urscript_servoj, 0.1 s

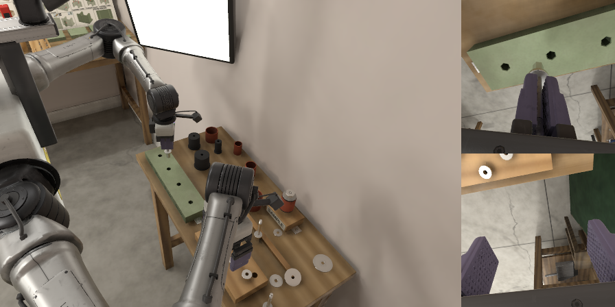R joints 103 84 -90 130 99 -99 47, 350 -390 249, 0 0 -100, 0 -100 0, 94. L joints 92 31 -102 119 86 -79 61, 420 82 124, 0 0 -100, -45 -89 0, 7. Torso joints 274. Base. Camera 131 -699 842, 42 61 -67, 85 -53 6
servoj([1.7912, 1.4682, -1.5711, 2.2754, 1.7297, -1.7204, 0.8185]) # right
rq_move(0) # right
servoj([1.6067, 0.5403, -1.7804, 2.0710, 1.5042, -1.3853, 1.0694]) # left
rq_move(236) # left
set_torso([0.274])
set_base([0.000, 0.000, 0.0000])

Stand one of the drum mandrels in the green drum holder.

servoj([1.7936, 1.4666, -1.5675, 2.2727, 1.7338, -1.7269, 0.8183]) # right
servoj([1.5989, 0.6538, -1.8185, 2.1345, 1.4698, -1.3673, 0.9452]) # left
rq_move(254) # left
set_torso([0.273])
